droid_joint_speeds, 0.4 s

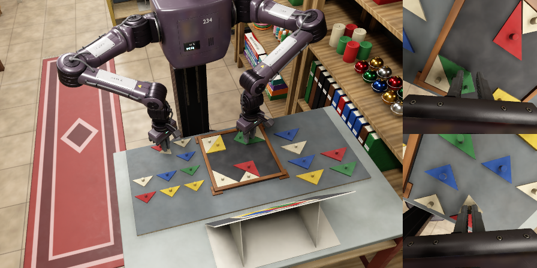R joints 97 60 -115 125 -73 -8 -58, 358 -233 71, 0 -1 -100, 52 -85 0, 7. L joints 100 27 -117 107 -66 2 11, 431 96 72, 1 0 -100, 39 -92 0, 24. Torso joints 732. Base. Camera 1288 -332 1153, -65 17 -74, 31 95 -5

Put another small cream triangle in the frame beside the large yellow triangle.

[0.00, -1.00, 0.07, -0.61, 0.11, 0.26, -0.95, 0.94, 0.18, 0.52, -0.35, -0.21, 0.14, 0.15, -1.43, 0.78, 0.000, 0.000, 0.000, 0.000]
